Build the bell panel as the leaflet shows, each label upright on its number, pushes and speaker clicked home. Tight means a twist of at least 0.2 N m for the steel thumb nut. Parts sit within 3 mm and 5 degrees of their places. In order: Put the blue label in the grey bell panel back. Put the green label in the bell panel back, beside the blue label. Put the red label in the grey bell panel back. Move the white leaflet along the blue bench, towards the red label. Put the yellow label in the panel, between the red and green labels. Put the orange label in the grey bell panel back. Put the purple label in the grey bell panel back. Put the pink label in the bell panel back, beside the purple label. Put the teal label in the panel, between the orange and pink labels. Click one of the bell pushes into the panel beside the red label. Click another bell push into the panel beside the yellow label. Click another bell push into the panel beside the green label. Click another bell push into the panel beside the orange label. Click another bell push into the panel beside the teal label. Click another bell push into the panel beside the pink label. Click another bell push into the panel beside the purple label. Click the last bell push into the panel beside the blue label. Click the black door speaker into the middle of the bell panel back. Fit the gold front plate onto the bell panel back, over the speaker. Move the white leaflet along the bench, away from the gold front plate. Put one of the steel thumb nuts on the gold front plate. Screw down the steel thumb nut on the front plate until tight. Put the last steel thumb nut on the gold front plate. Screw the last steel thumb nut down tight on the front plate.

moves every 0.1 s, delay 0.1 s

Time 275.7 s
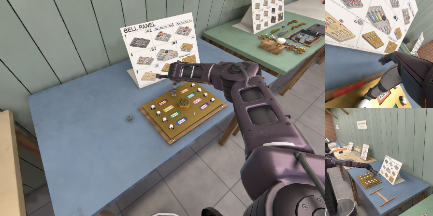C550 R522630401504599513526486596081t513491604i520589604m506589605r492534555l482533550e551563323

R499500478t499497499
R488500481t499494498
R480499488t502492497
R476499499t504492497
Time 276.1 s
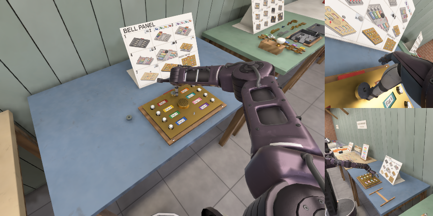C550 R521630395504599514526486596081t508494604i520589604m506589605r492534555l482533550e557562322

R478499509t507493498
R488499518t508498500
R499499521t508501501
R511500516t505502501
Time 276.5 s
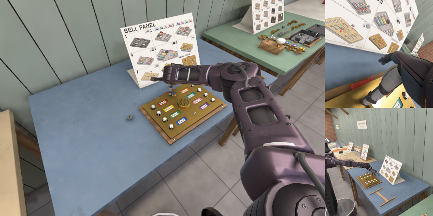C550 R516630399504599513526486596081t515485601i520589604m506589605r492534555l482533550e551563324

R518499508t501503501e505498499
R519498497t497504501
R517498488t496503501
R510499481t493501501
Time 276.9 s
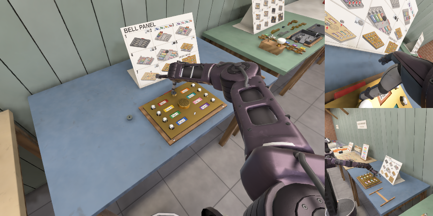C550 R522630401504599513526486596081t521491603i520589604m506589605r492534555l482533550e552563323

R500499478t494497499
R488500480t493492498
R480500486t495488496
R476499498t500488496
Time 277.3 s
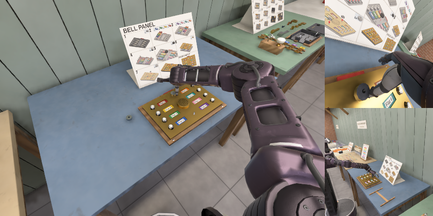C550 R521630395504599514526486595080t508497605i520589604m506589605r492534555l482533550e557562322

R477499508t503490496
R485498517t508495498
R496498520t510501501
R509499519t513508505
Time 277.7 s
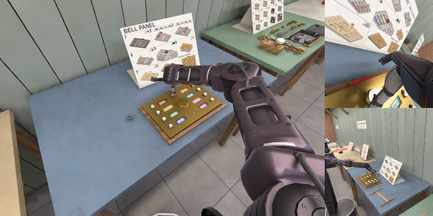C550 R516630399504599513525486596081t505477596i520589604m506589605r492534555l482533550e552563324

R518502513t507513507e503500499
R522501501t501516508e514496498
R521500490501500500500t497515506e523495496
R512499480t493509503e525495495
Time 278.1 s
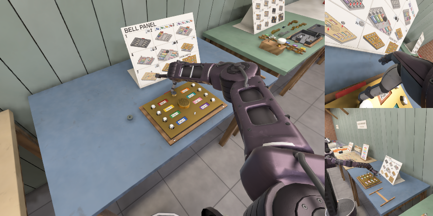C550 R522630401504599513526486595081t523490602i520589604m506589605r492534555l482533550e551563323

R500499477t497503501e518496496
R487499481t496496499e505498499
R479500488t499491498e494499501
R476500499t501488497e483503504
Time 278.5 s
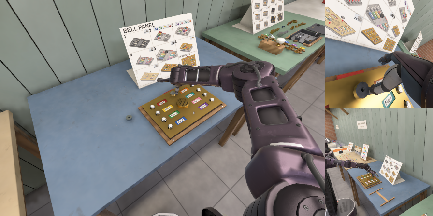C550 R521630395504599514526486595075t511501605i520589604m506589605r492534555l482533550e557562322

R477499509t507487496e476502505
R484499517t510491497
R492498520t514498500
R503498519t517503503
